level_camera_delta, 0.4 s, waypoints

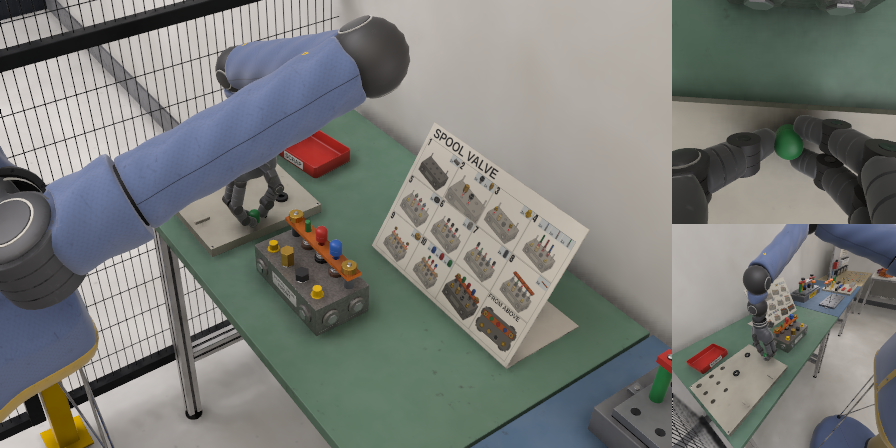R -177 1145 1453, 0 100 0, -83 0 -56, 12, tips 0 -17 176, 15 17 178, -15 16 177. Base. Camera 1174, 0 63 78, 100 0 0

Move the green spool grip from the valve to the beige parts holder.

R499507499500500500502t500498500i500502500m500502500 B500500500
